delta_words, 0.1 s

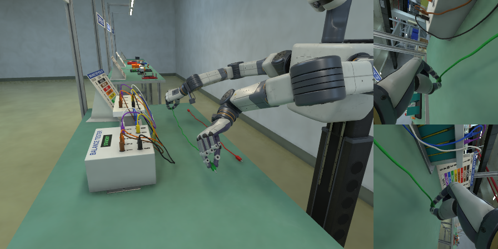R -91 348 1314, -16 78 60, -98 -7 -16, 1, tips 15 35 124, 16 56 126, 6 45 64, -10 43 57, -22 42 51. L 77 347 647, 11 84 -54, 91 13 39, 0, tips 15 -36 125, 17 -58 126, 7 -45 64, -10 -43 57, -22 -42 51. Camera 421, 0 33 95, 100 0 0

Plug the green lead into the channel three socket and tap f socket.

R left 5 up 55 near 12 tipnear 13 cw 5 tipleft 1 close 1t502515495i503484494m500500500r499500500l500500500 L left 13 up 47 away 11 tipaway 9 ccw 8 tipleft 9 close 1t502483494i502518493m500500500r500500500l500500499
